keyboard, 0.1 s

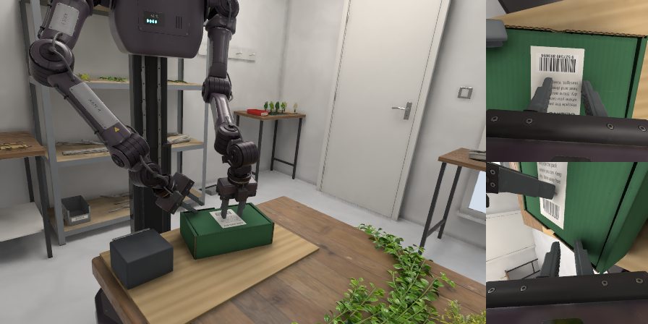R -115 415 871, 60 63 49, -46 77 -43, 19. L -4 422 854, -10 97 22, 91 0 41, 42. Base. Camera 517, 2 29 96, 100 -7 0

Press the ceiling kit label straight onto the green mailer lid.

L> d1 s1 x1
